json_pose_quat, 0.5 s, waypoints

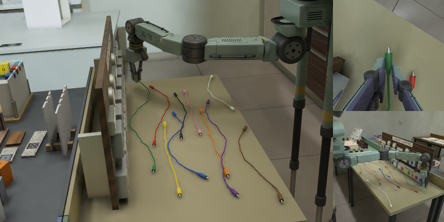R 811 -337 58, 6 -11 -99, -88 -48 0, 11. Base. Camera 837 1567 723, -7 -91 -41, -99 11 -7
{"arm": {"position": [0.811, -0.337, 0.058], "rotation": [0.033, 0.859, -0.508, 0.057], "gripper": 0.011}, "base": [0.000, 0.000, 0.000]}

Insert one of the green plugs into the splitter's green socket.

{"arm": {"position": [0.807, -0.217, 0.079], "rotation": [0.018, 0.963, -0.263, 0.059], "gripper": 0.000}}
